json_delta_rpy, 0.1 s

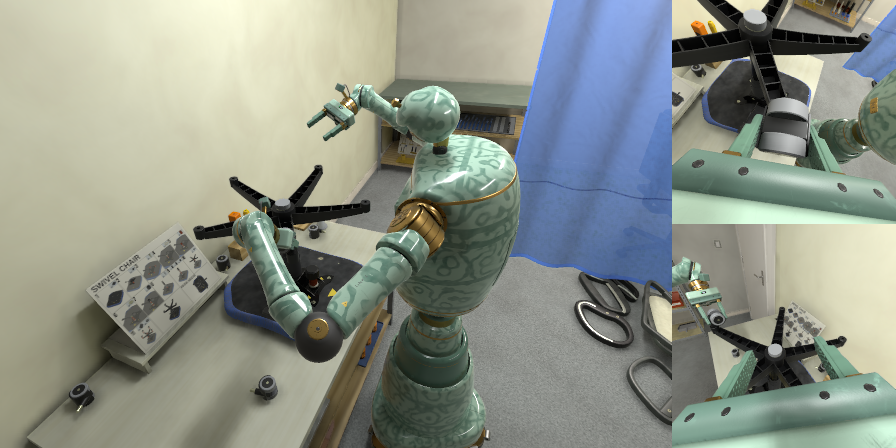R 491 -170 1299, 51 78 -37, 86 -43 27, 81. L 420 233 1121, 12 -69 -71, -99 -17 0, 57. Base. Camera -69 916 1745, 35 -74 -57, -92 -40 -5

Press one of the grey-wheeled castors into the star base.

{"left": {"grip": 0.43}}
